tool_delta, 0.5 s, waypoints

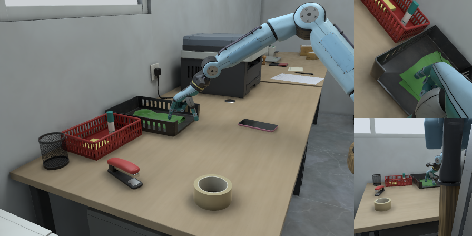R 15 433 1185, 0 100 0, -98 0 20, 67, tips 15 -9 124, 15 103 124, 6 43 74, -10 40 66, -21 39 59. Camera 483, -1 35 94, 100 2 0

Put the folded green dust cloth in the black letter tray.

R495510500499499546490t500505500i499494501m500499500r500500500l500500500
